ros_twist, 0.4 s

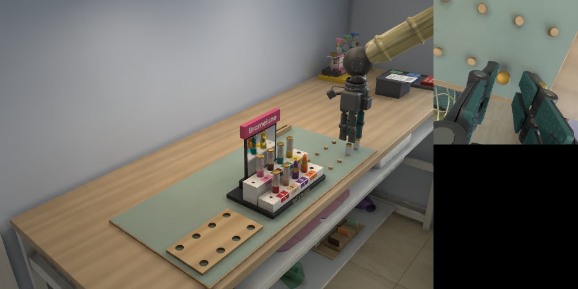R 616 -463 945, 0 0 -100, 0 -100 0, 29. Base. Camera 82 685 1519, 63 -64 -44, -73 -68 -5

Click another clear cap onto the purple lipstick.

twist: {linear: {x: 0.000, y: 0.006, z: -0.054}, angular: {x: 0.00, y: 0.00, z: 0.00}}
gripper: {position: 0.029}
cmd_vel: {linear: {x: 0.000, y: 0.000}, angular: {z: 0.000}}
